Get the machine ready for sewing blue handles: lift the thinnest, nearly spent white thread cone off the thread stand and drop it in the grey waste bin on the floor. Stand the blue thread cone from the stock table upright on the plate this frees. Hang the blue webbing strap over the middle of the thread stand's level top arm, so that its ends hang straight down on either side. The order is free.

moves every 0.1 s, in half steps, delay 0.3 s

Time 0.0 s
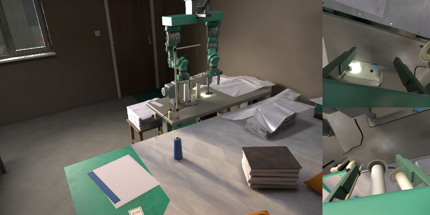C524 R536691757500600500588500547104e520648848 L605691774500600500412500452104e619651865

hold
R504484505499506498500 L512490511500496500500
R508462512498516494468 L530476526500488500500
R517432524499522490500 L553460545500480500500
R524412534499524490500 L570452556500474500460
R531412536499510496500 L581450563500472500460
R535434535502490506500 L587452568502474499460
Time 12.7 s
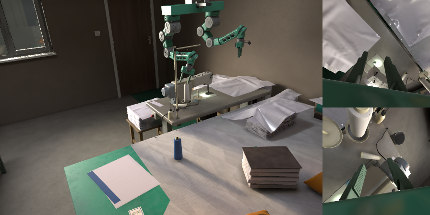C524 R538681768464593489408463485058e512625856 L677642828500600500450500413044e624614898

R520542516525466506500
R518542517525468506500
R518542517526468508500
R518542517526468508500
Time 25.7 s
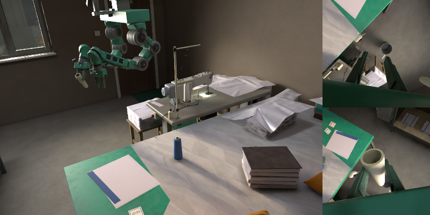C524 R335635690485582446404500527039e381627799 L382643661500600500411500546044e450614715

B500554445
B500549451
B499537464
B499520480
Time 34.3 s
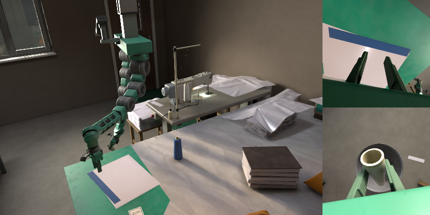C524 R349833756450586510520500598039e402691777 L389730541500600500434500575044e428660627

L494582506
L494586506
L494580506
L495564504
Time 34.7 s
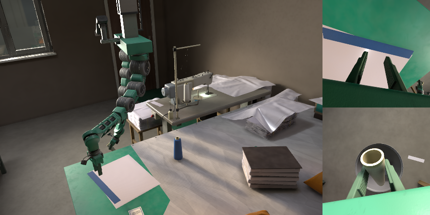C524 R349833756450586510520500598044e402691777 L389740542500600500435500576044e427661626

R500498500 L496548501
R498484501e534512545 L497530499
R500470500e557514574 L500518500
R503460503e561512579 L503514501
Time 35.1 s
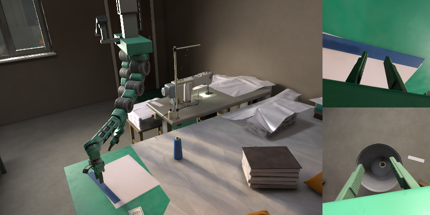C524 R349833756450586510520500598069e403691778 L388754543500600500435500576044e425660623

R503446501 L503516501499500498460
R497418499 L499518498499500498460
R495392498 L499522503500500500490
R496382501 L503522509500500500490
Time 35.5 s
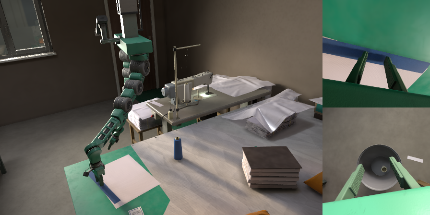C524 R349828756450586511520500598069e414694792 L388758543500600500435500576043e424658622

R494380500 L506522513500500500490
R488380496500498500500 L506520513502500499490
R480380490501498502518 L508520512501500497490
R475382488501498502500 L506520513501500497490
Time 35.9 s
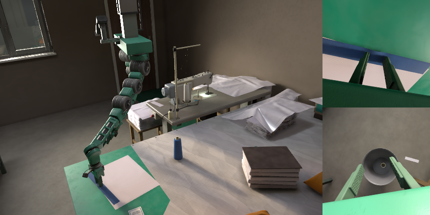C524 R349807755450586510520500598069e426691807 L387759541500600499435500576034e423656620

R470384485503498501500 L507518514502500499490
R464386481502496499500 L506516513502500499490
R457392474 L506516511502500499490
R455396473500496500500 L504514511500500500491
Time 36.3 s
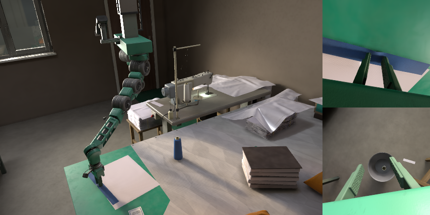C524 R345784753450586509518501598070e431687813 L387759541500600499435500576022e423655619

R456408475501496502500 L504512511500500500494
R464428481 L504510511502500499495
R477454487e489506487 L503502508
R489478491500498500500e494510494 L502480506
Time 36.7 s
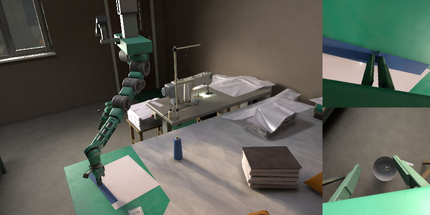C524 R337762747450586507515501599087e430686810 L387760542500600499435500576008e424656620

R496492499e499508498 L502460506e515534531
Re500504500 L501448504e515528531
L501460502
L499476498
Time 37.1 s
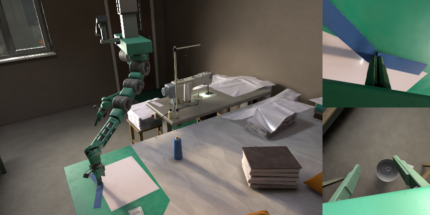C524 R333754745449586507514500599087e429687809 L387758543500600500435500576002e425658622

L499492498
hold
hold
hold
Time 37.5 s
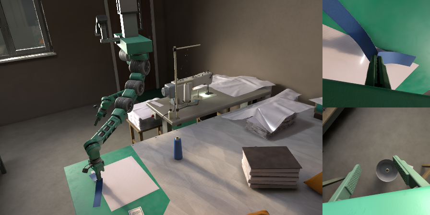C524 R332754745449586507514500599087e429688809 L387751543500600500435500576002e426660625

hold
hold
hold
hold
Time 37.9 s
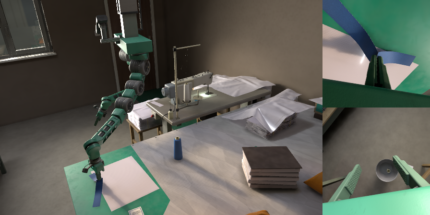C524 R333754745449586507514500599087e429688809 L387751543500600500435500576002e426660625

hold
hold
hold
hold
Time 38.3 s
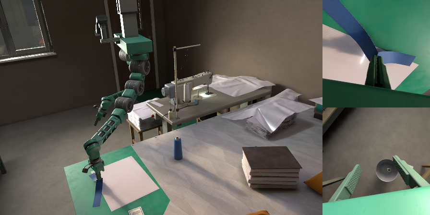C524 R333754745449586507514500599087e429688809 L387751543500600500435500576002e426660625

hold
hold
R483484487 L500470500
R464466474500498500500 L500438500
